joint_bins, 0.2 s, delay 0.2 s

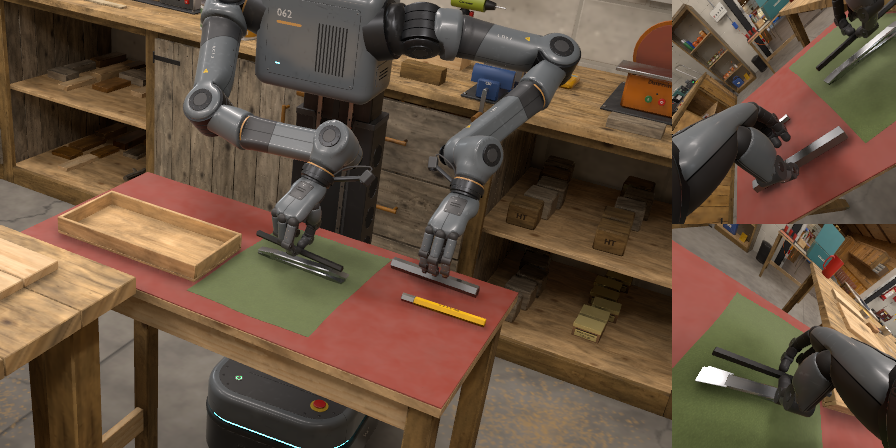R joints 48 -2 -71 81 7 -101 99, 496 161 43, 1 0 -100, 95 -32 1, 0, tips 17 34 108, 25 54 110, 6 45 64, -13 42 57. L joints -51 78 13 132 40 -33 37, 390 406 46, 1 -1 -100, -100 9 -1, 35, tips 17 -21 124, 26 -73 125, 6 -73 125, -15 -73 121. Torso joints 685. Base. Camera 1792 703 803, -84 -30 -44, -38 92 10

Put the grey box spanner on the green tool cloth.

125 128 124 126 126 132 130 1 128 128 128 128 128 128 128 128 128 128 128 128 137 124 116 123 120 129 129 94 128 128 128 128 128 128 128 128 128 128 128 128 129 128 128 128
